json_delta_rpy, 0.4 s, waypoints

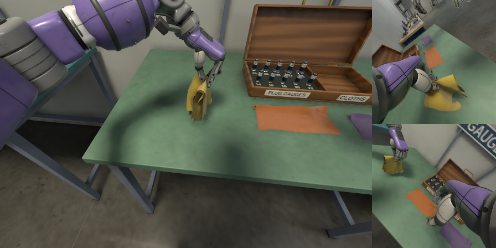R 449 -326 250, 0 1 -100, 95 31 1, 46, tips 15 16 124, 21 78 125, 4 78 125, -12 77 122. L 576 10 135, 0 0 -100, -7 100 0, 0, tips 15 -40 125, 23 -51 126, 2 -47 125, -13 -47 122. Base. Head 9 49. Camera 183 12 388, 65 10 -75, 15 -99 0

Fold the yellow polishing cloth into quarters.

{"right": {"position": {"x": 0.0, "y": 0.0, "z": -0.1}, "grip": 0.49, "thumb": {"thumb_x": -0.5, "thumb_y": -0.8, "thumb_z": -0.3}, "index": {"index_x": 0.2, "index_y": 0.3, "index_z": 0.2}, "middle": {"middle_x": 0.3, "middle_y": -0.3, "middle_z": 0.2}, "ring": {"ring_x": -0.6, "ring_y": 0.5, "ring_z": 0.8}}, "left": {"position": {"x": 0.2, "y": -0.6, "z": 20.4}, "thumb": {"thumb_x": 3.6, "thumb_y": -34.2, "thumb_z": -17.1}, "index": {"index_x": -4.3, "index_y": 20.7, "index_z": -9.7}, "middle": {"middle_x": 2.8, "middle_y": 9.2, "middle_z": -5.1}, "ring": {"ring_x": 0.0, "ring_y": -0.7, "ring_z": 0.0}}, "base": {"forward": 0.0, "left": -0.1, "turn_left": 0.0}}
